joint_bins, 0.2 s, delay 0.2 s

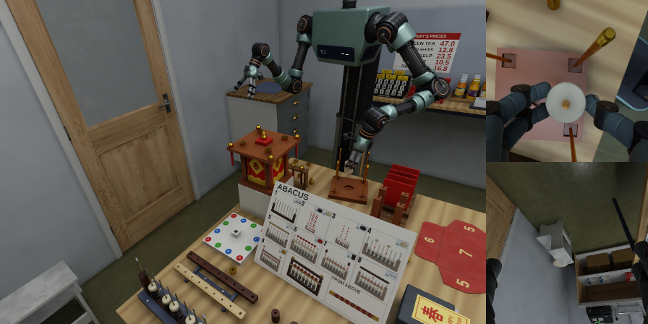R joints 16 1 125 0 -107 -90, 543 -238 378, 56 0 -83, 0 100 0, 126, tips 0 -75 146, 12 74 147, -12 74 147. L joints -21 38 111 48 -73 44, 357 324 126, 16 -26 -95, -83 -56 1, 30, tips 0 24 145, 12 -23 146, -12 -23 146. Torso joints 935. Base. Camera 1302 938 795, -45 -73 -52, -82 56 -8

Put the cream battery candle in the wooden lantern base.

128 128 128 128 128 128 255 128 128 128 128 128 128 128 128 128 133 124 111 132 136 113 31 128 128 128 128 128 128 128 128 128 128 128 128 128
